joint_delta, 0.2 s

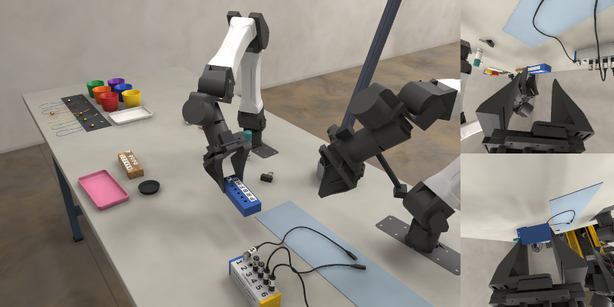R joints 31 6 113 33 56 -40, 342 -49 85, 5 69 -73, -98 16 8, 44. L joints 27 -41 134 44 66 -24, 240 151 152, 38 -64 -67, 86 50 1, 62. Camera 800 547 601, -53 -69 -49, -80 61 0

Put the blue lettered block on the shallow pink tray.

R476471542435555606490 L499494500517504501500
